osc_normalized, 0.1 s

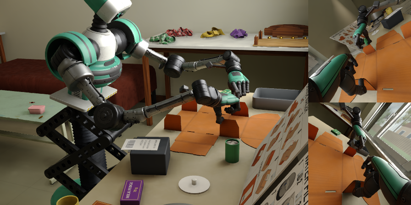R 660 -78 809, 14 32 -94, 37 86 35, 25, tips 17 21 105, 16 79 107, 6 43 75, -10 40 66, -21 39 60. L 658 84 810, 14 -32 -94, -37 86 -35, 25, tips 16 -21 105, 16 -79 107, 6 -43 75, -10 -40 66, -21 -39 60. Base. Camera 911 -1264 1311, -39 85 -34, 92 40 -6

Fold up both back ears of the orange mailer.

[0.008, 0.052, -0.025, 0.049, -0.027, -0.086, 0.39, 0.000, 0.000, 0.000, 0.000, 0.000, 0.000, 0.000, 0.000, 0.000, 0.000, 0.000, 0.000, 0.000, 0.000, 0.000, 0.013, -0.053, -0.022, -0.049, -0.032, 0.087, 0.40, 0.001, 0.009, 0.002, 0.000, 0.000, 0.000, 0.000, 0.000, 0.000, 0.000, 0.000, 0.000, 0.000, 0.000, 0.000, 0.000, 0.000, 0.000]
